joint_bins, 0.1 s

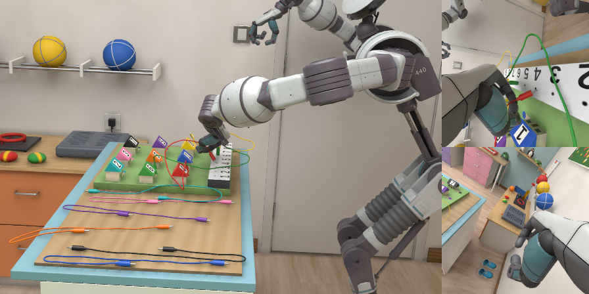R joints 151 95 -90 128 87 -85 34, 523 -457 401, -1 1 -100, 100 0 -1, 8, tips 24 38 133, 27 78 136, 8 54 93. L joints -53 116 63 108 141 -36 -128, 688 200 96, 55 -34 -76, 53 85 0, 0, tips 24 -49 132, 28 -65 134, 9 -56 80. Torso joints 404. Base. Camera 457 2134 688, 8 -96 -28, -99 -10 5

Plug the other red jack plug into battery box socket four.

128 128 128 128 128 128 128 17 128 128 128 128 128 128 128 128 128 128 128 128 128 128 128 128 0 128 128 128 128 128 128 128 128 128 128 128 128 128
